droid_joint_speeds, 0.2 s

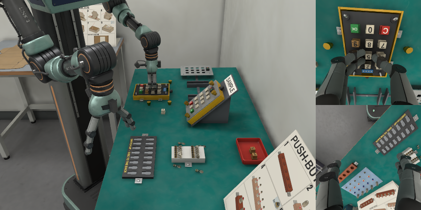R joints 14 -7 100 -7 -114 -91, 476 -204 202, 0 0 -100, 0 100 0, 126, tips 0 -75 146, 12 74 147, -12 74 147. L joints -48 15 120 10 -71 -41, 146 287 44, 0 0 -100, -66 75 0, 14, tips 0 17 146, 12 -15 146, -12 -15 147. Torso joints 889. Base. Camera 1002 -523 679, -60 59 -54, 72 70 -4

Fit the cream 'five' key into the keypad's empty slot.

[0.00, 0.00, 0.00, 0.00, 0.00, 0.00, 0.00, 0.000, 0.000, 0.000, 0.000, 0.000, 0.000, 0.000, 0.000, 0.000, -0.02, 0.02, 0.05, 0.01, -0.03, 0.02, 0.88, 0.000, 0.000, 0.000, 0.000, 0.000, 0.000, 0.000, 0.000, 0.000, 0.000, 0.000, 0.000, 0.00]
